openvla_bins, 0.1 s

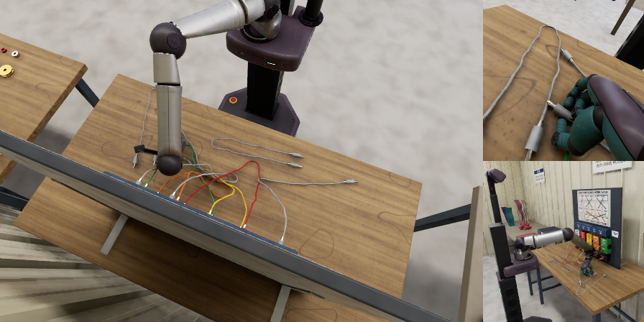R -291 -45 1095, -38 26 89, 21 -91 36, 10, tips 17 29 106, 17 65 108, 7 43 74, -10 40 66, -21 39 60. Base. Camera 998, 0 -37 -93

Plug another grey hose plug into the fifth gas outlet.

128 128 128 128 128 128 14 128 128 128 129 126 128 128 128 128 128 128 128 128 128 128 128 128 128
